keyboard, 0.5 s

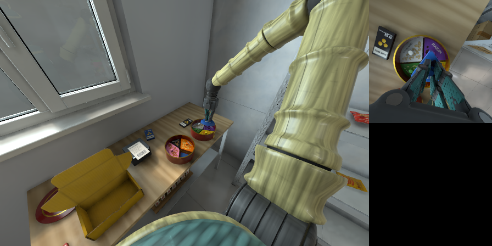R 167 500 686, 0 100 1, 83 0 -56, 11. Base. Camera 638, 0 62 78, 100 0 0

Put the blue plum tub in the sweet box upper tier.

> a79 r1 s106 q24 x11
